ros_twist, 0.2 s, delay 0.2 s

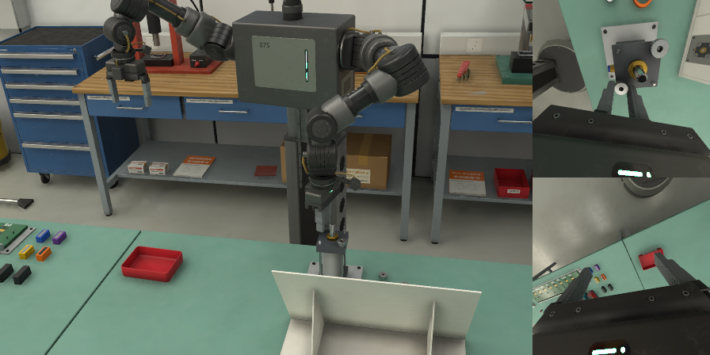R 453 -358 428, 0 0 -100, 0 100 0, 110. L 523 273 170, 0 0 -100, 99 -11 0, 23. Camera 1760 750 1018, -79 -41 -47, -43 90 -6

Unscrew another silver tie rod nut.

right_twist: {linear: {x: 0.000, y: 0.000, z: 0.000}, angular: {x: 0.00, y: 0.00, z: 0.00}}
right_gripper: {position: 0.110}
left_twist: {linear: {x: 0.000, y: 0.000, z: 0.000}, angular: {x: -0.01, y: 0.01, z: 2.07}}
left_gripper: {position: 0.000}
